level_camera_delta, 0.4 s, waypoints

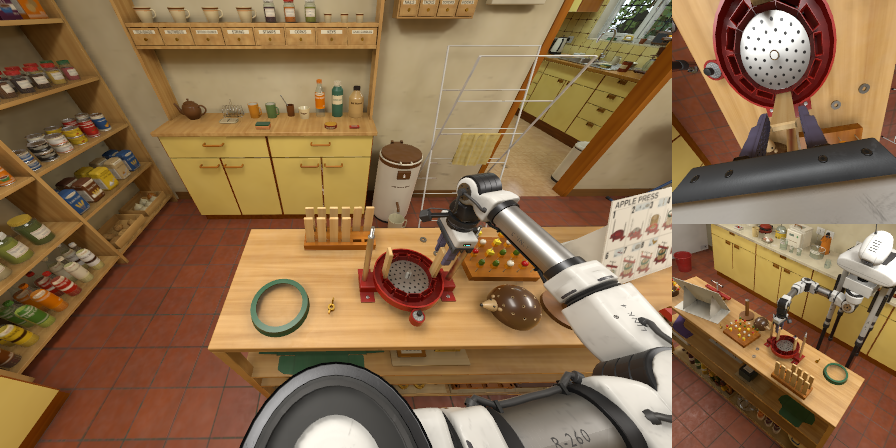R 303 503 397, -1 100 0, -2 0 100, 40. Base. Head 0 44. Camera 667, 0 69 72, 100 0 0

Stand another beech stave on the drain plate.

R500465500 B500500500
